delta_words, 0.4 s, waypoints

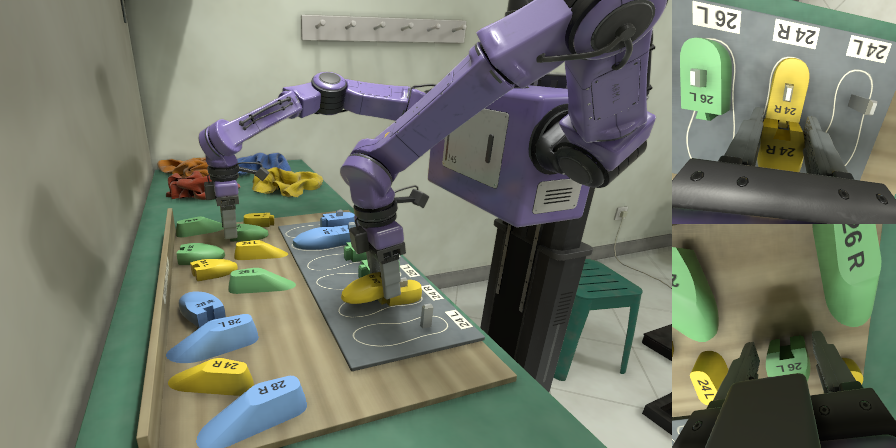R -255 387 905, 0 100 0, -32 0 95, 63. L 88 368 621, 16 99 5, 31 0 -95, 46. Base. Camera 1249, 0 38 92, 100 -1 0

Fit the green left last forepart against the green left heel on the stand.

R down 15 tipaway 0 close 40 L left 1 down 26 tipaway 0 close 10
